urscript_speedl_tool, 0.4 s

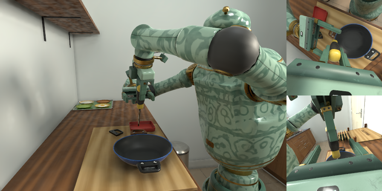R -15 151 712, 23 6 -97, -97 1 -23, 92. L -12 130 692, -9 91 41, 31 42 -85, 29. Base. Camera 384, 0 19 98, 100 1 0

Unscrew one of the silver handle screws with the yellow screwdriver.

speedl(in_tool([-0.016, -0.002, -0.109, 0.00, -0.08, 0.01]), a=5) # right
rq_move(42) # right
speedl(in_tool([0.002, -0.005, 0.002, -0.02, 0.01, 0.00]), a=5) # left
rq_move(255) # left
set_base([0.000, 0.000, 0.000])
